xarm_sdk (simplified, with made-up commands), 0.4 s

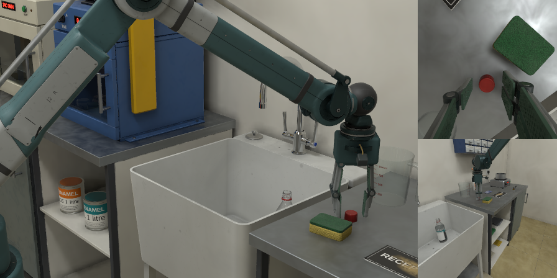R 932 367 368, 0 0 -100, -100 -1 0, 62. Camera 654 -1242 1128, -6 94 -34, 100 7 0
arm.set_servo_cartesian([932.1, 367.0, 368.1, 180.0, 0.2, -89.4])
arm.set_gripper_position(321)

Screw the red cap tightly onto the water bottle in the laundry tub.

arm.set_servo_cartesian([932.0, 366.8, 360.6, 180.1, 0.0, -89.2])
arm.set_gripper_position(113)
